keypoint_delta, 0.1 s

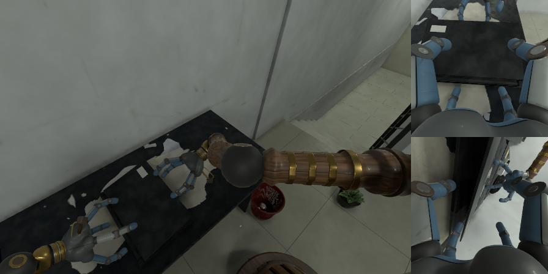R -154 777 458, -75 36 -55, -52 -84 15, 143, tips 0 -81 179, 81 0 179, 0 81 179, -82 1 179. L -322 776 276, 59 55 59, 78 -59 -22, 164, tips 0 92 179, 92 0 179, 1 -92 179, -91 1 179. Camera 1620, 1 72 69, 100 -1 0

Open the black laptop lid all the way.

R497499502509502494496502505t500499501i500500500m500500500r500499500 L535484471499486519487501508t500506500i506500500m499494500r493499500
